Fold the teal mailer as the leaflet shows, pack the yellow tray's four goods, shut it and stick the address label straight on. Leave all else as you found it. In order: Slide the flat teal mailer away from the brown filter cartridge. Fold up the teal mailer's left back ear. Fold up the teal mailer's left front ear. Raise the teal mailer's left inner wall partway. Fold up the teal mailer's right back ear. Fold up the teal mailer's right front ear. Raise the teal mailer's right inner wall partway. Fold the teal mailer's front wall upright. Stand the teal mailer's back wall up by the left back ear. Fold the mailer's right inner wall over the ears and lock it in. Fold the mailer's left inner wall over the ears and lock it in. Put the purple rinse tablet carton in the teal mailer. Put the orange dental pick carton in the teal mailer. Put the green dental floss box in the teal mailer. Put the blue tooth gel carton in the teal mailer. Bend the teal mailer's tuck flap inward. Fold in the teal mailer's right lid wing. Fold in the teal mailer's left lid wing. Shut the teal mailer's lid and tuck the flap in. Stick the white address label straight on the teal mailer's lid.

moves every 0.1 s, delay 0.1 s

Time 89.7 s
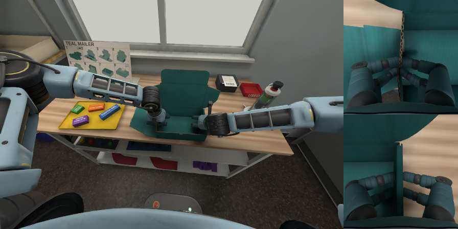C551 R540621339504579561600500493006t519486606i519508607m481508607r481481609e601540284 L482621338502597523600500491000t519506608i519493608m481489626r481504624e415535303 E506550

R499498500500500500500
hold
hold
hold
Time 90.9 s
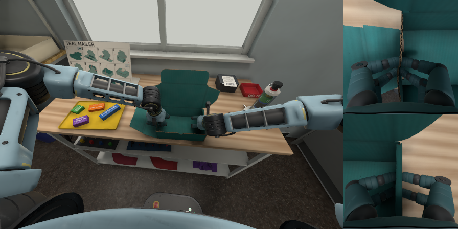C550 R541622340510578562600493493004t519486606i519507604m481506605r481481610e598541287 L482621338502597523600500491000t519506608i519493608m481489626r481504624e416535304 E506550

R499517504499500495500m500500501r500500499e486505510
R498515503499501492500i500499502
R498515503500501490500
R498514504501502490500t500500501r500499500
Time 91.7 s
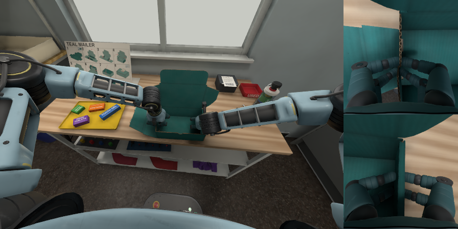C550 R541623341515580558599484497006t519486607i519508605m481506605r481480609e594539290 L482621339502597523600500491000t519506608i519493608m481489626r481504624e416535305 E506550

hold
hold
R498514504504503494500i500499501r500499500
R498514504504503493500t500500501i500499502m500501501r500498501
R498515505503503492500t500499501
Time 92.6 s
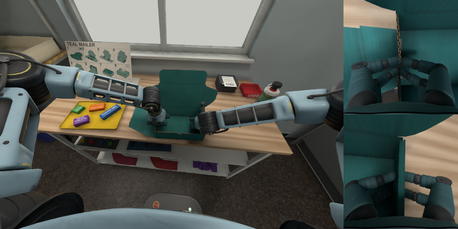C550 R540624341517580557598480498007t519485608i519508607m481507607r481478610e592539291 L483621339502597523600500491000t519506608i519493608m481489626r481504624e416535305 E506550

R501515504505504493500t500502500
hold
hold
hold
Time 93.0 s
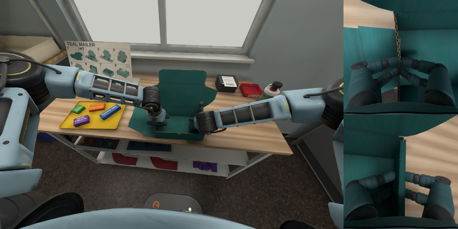C550 R540623341519580557598478498006t519485608i519508607m481507607r481477610e591539291 L483621339502597523600500491000t519506608i519493608m481489626r481504624e416535305 E506550

hold
R501512503506504500500t500503499i500497499m500498499r500502499
R500509502506504505500t500506497i500493495m500494496r500508496
R498506501506504509500t500510494i500488491m500490492r500514492
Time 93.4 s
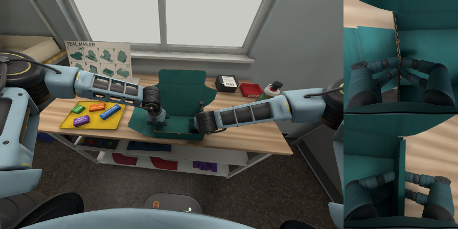C550 R539623341516580557598483498006t519485608i519507607m481505606r481478609e593539290 L483621338502597523600500491000t519506608i519493608m481489626r481503624e416535305 E506550

R497503501505503510500t500510493i500487490m500490492r500513491
R496500500505503510500m500492493r500511493
R495498499505502509500t500509494r500508495
R495497499505501507500i500489491
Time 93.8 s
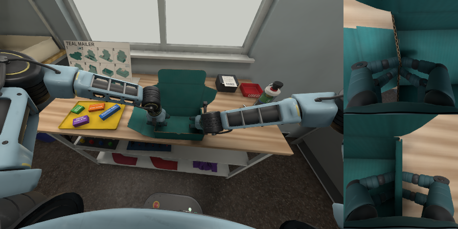C550 R538623340507581558600495495003t519486608i519506607m481504606r481484607e597541287 L482621338502597523600500491000t519506608i519493608m481489626r481503624e416535304 E506550

Rm500491492r500506496
R497497499
R498497499
hold
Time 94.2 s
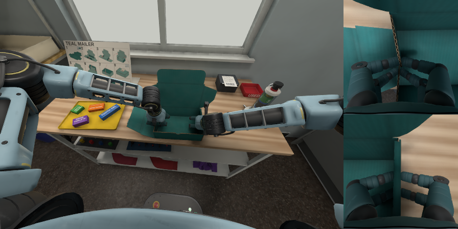C551 R538623340504580560600498495003t519486608i519506607m481505606r481484607e598541286 L482621338502597523600500491000t519506608i519493608m481489626r481503624e416535303 E506550

R498498500
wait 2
R498500500502500495500t500508494i500491493m500492495r500503498
R498501500501500491500i500493494m500494496r500501499
R497504501501500491500t500507495i500494495m500495496r500500499
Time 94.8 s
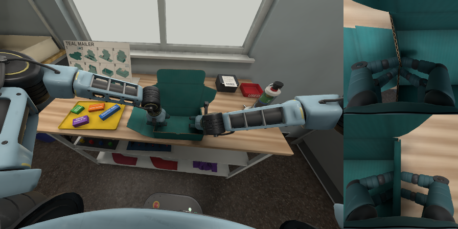C551 R537623340507580560600495495004t519486608i519506607m481505606r481484608e596541287 L482621338502597523600500491000t519506608i519493608m481489626r481503624e415535303 E506550

R498506502502501494500t500506496i500494495m500496497r500500499
R498508502502501496500i500494495
R499510503m500497498
R499511503502501497500t500505497i500495496m500498499
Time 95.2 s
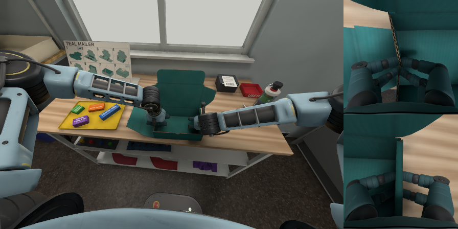C550 R537624340511580559599489496004t519486608i519506607m481504605r481482608e594541289 L482621338502597523600500491000t519506608i519493608m481489626r481503624e416535304 E506550

R499512504503502496500i500495497r500501499
R499512504503502495500e485505509
R499512504503502494500
hold
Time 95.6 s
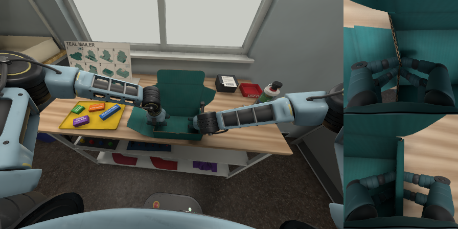C550 R537624341512580558599487497004t519486608i519507607m481504605r481482608e593540290 L482621339502597523600500491000t519506608i519493608m481489626r481503624e416535305 E506550

R499512504504502495500t500504498m500499500
hold
Ri500495498
hold
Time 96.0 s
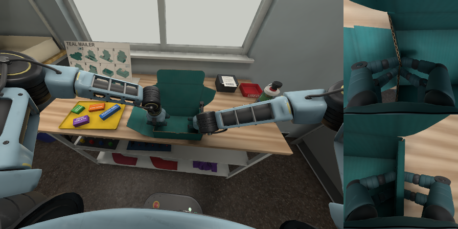C550 R537624341513580558599486498005t519486608i519507607m481504605r481482608e592540291 L482621339502597523600500491000t519506608i519493608m481489626r481503624e416535305 E506550

hold
Lt500492504i500491505m500495499r500511504
Lm500490502r500513505
Li500499504m500487504r500513505
Li500505502m500488503
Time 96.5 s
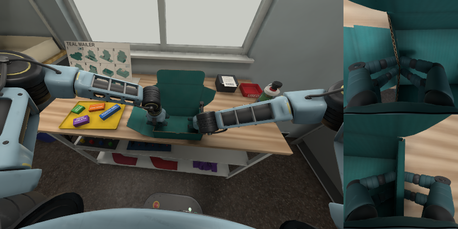C550 R537624341513580558599486498005t519486608i519507607m481504605r481482608e592540291 L483621339502597523600500491000t519500612i519485611m481484626r481512627e416535305 E506550

Lt500497501i500505502m500494502r500502502
Li500505502m500499501r500499501
Li500505502
hold
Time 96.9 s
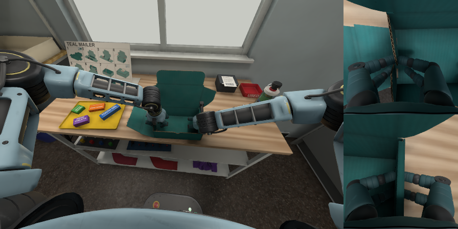C550 R537624342513580558599486497005t519486608i519507607m481504605r481482608e592540291 L483621338502597524600500491000t519500614i519485614m481476629r481516630e416535305 E506550

hold
hold
R498510503504503496500 L497490503t500498499i500502501
R498508502 L494475503t500500499i500500499
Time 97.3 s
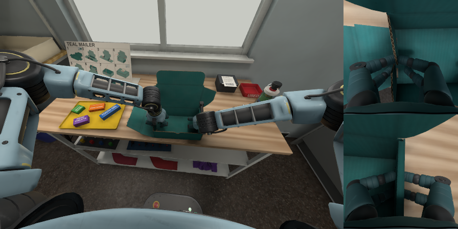C550 R537624341513580558599486497005t519486608i519507607m481504605r481482608e592540291 L482620338502597524600501491000t519500615i519485616m481476629r481515630e415534305 E506550

R498507502 L488464502497500500500t500502499i500498499m500498502r500502501
R499505501504503496500 L480460498495499500500t500504500i500496498m500495503r500505502
L466468494490499501500t500518499i500483497m500481504r500523504
L453475492486498501500t500526500i500486498m500477502r500529503e466497478
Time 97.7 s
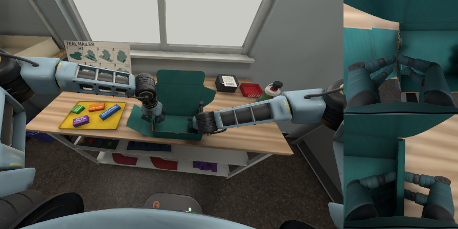C550 R537623341515580558599485496005t519486608i519507607m481504605r481481608e591540290 L476607337501598519600500492009t519506615i519480615m481471632r481520632e408530299 E506550

L444483492485498501500t500521498i500490497m500481500r500527500e463501475
L440487492486498500500t500513498i500498498m500490498r500516498e464504473
L438494496489499499500t500504498m500499498r500506497
L437500499493500498500i500501499m500504497r500499498
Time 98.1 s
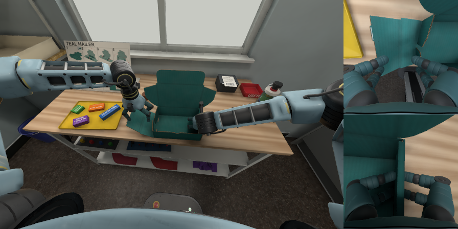C550 R537623340515580558599485496005t519486608i519507607m481504605r481481608e591540290 L457602334502600503600499493039t519527613i519472613m481454632r481545632e395532289 E506550

L436504502497500497500m500507492r500495493
L439506503m500508487r500496490
L456505502499500499500m500508488r500491487
Lm500512487r500488486
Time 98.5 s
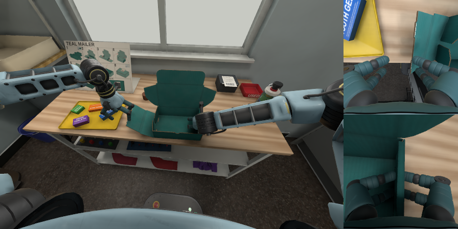C550 R537623341515580558599484496005t519486608i519507607m481504605r481481608e592540290 L437603335505600500600495493039t519527612i519472612m481463622r481539623e384538278 E506550

Lm500510490r500488488
hold
hold
hold
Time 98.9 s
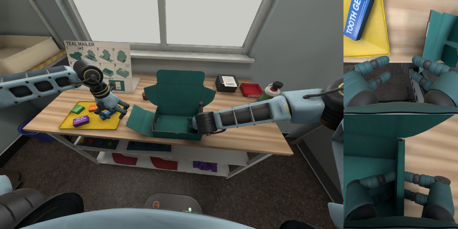C550 R537623341515580558599484496005t519486608i519507607m481504605r481481608e592540290 L436604335505600500600495493039t519527612i519472612m481473612r481528612e384538277 E506550

hold
L490515502500500498500
L481530504500500497500
L482539504500500495500
L492539503500500495500
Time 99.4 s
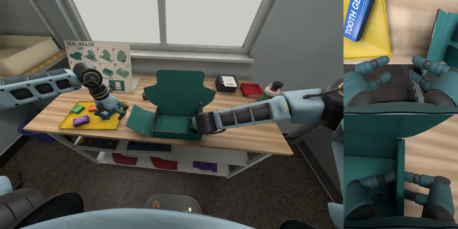C550 R537623341515580558599484496005t519486608i519507607m481504605r481481608e591540290 L432610336507600499600493493039t519527612i519472612m481473612r481527612e382542276 E506550

L504534501500500494500
L513528499500500492500
L520513498500500487500
L525499498499500482500
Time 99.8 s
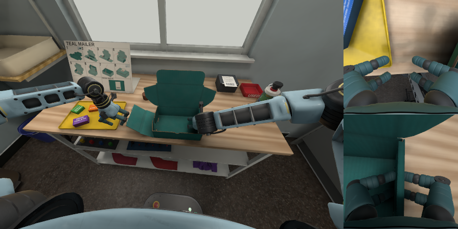C550 R537624341515580558599484496005t519486608i519507607m481504605r481481608e592540290 L433621336516599499599484493039t519527612i519472612m481473612r481527611e383545277 E506550

L531489498499499479500
L536486497499499477500r500501501
L540485497499500477500
L542486497498500478500
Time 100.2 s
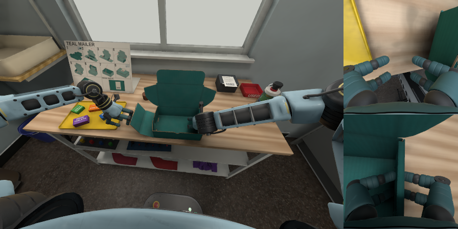C550 R537624341515580558599484496005t519486608i519507607m481504605r481481608e592540291 L445618335540592498592460494039t519527612i519472612m481473612r481527612e382547276 E506550

L544487497498500478500
L543488497499500478500
L542490497499500479500
L540492497499500480500
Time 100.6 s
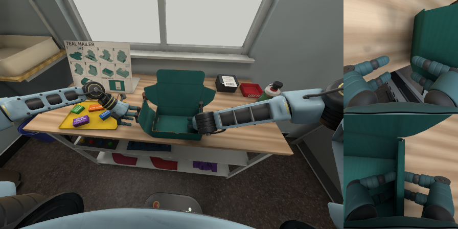C550 R537623341515580558599484496005t519486608i519507607m481504605r481481608e592540290 L460613334562579496578438495039t519527612i519472612m481473612r481528612e383549278 E506550

L538495497499500484500
L535498497499500488500r500500499
L532501497500500494500e509501515
L527504498501499500500e511496514
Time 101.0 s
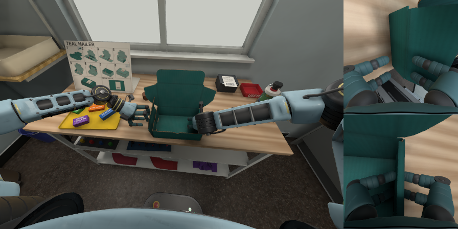C550 R537624341515580558599484496005t519486608i519507607m481504605r481481608e592540290 L473611334575566495566425495038t519527612i519472612m481473612r481527612e385551282 E506550

L519505500505499508500t500501500
L512506501510499513500
L508506503513499517500r500502501
L506506504515498518500r500503502
